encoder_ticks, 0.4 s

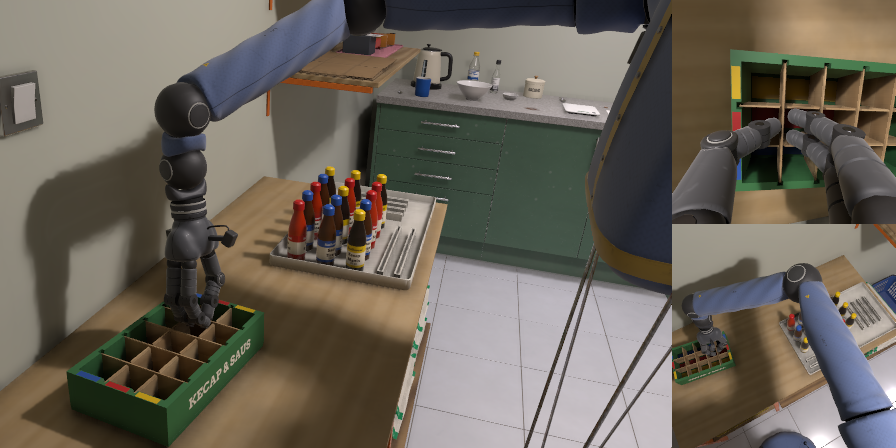R joints 85 11 -112 78 -64 11 72, 768 67 82, -17 11 -98, 8 99 10, 7, tips 0 -15 176, 15 14 178, -15 14 178. Torso joints 918. Base. Camera 288 879 663, 26 -88 -39, -95 -31 7
3013,2176,772,2936,1317,2172,2868,7,0,-15,176,15,14,178,-15,14,178,918,0,0,2048

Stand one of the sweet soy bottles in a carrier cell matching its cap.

3049,2258,793,3056,1298,2140,2931,29,0,-26,176,15,25,178,-15,25,178,919,0,0,2048
